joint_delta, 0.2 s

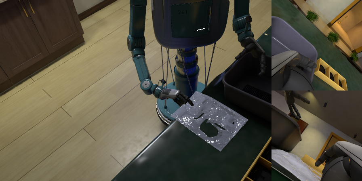R joints 11 13 -17 73 118 -44 -102, 476 -60 772, 37 69 -62, 47 44 77, 34, tips 15 13 124, 15 82 126, 6 44 74. L joints -6 12 -13 142 -16 -62 129, 464 196 990, 84 -53 -15, -43 -80 43, 96, tips 15 12 123, 21 -106 124, 4 -106 125. Torso joints 310. Camera 1229 -172 1696, -69 -11 -72, -2 99 -14

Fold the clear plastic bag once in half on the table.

R497502501503501499500496t500502500i500496500m500500500
